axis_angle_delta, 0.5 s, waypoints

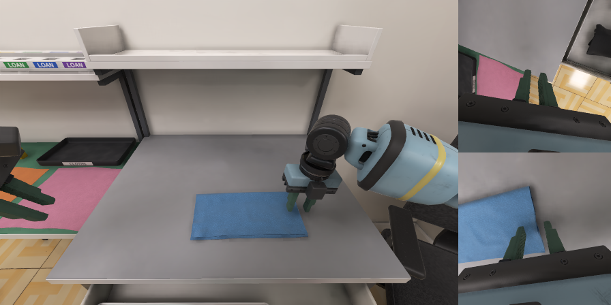R 555 -179 146, 0 6 -100, 1 -100 -6, 34. L 433 299 298, 34 -10 -94, -94 -7 -33, 15. Base. Head 0 36. Camera 243 0 542, 81 0 -59, 0 -100 0

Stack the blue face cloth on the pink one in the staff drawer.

right position: 0.1 0.2 -1.7; rotation: -0.05 -0.02 1.00 0.5
head: -0.1 0.1
